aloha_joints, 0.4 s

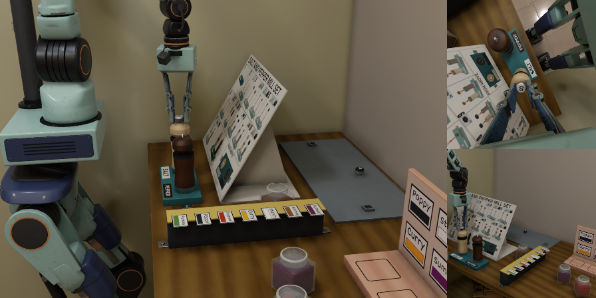R joints 104 3 114 141 -5 40 115, 302 43 182, -1 -1 -100, -98 19 0, 24. Torso joints 374. Base. Camera 235 -1287 599, 13 92 -36, 99 -14 -1
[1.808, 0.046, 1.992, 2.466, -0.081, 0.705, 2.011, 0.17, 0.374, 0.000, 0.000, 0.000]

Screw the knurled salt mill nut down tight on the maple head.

[1.959, 0.044, 2.133, 2.473, -0.070, 0.700, 2.812, 0.00, 0.375, 0.000, 0.000, 0.000]
